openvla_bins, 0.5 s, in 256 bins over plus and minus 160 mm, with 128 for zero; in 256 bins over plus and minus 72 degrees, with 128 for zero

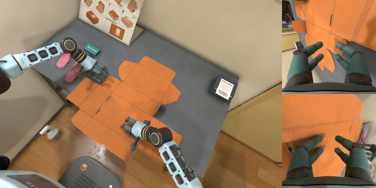R -65 162 771, -65 -2 76, -56 -67 -49, 30, tips 19 -23 131, 19 23 131, -19 23 131, -19 -23 131. L -204 -92 837, 60 58 56, -71 6 70, 29, tips 19 23 131, 19 -23 131, -19 -22 131, -19 22 131. Base. Camera 1564, 11 -43 -90

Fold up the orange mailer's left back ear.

128 128 130 128 128 127 72 128 126 129 128 128 128 128 128 128 128 126 128 127 124 130 128 128 128 69 128 128 128 128 128 128 128 128 128 128 128 128 128 128 128
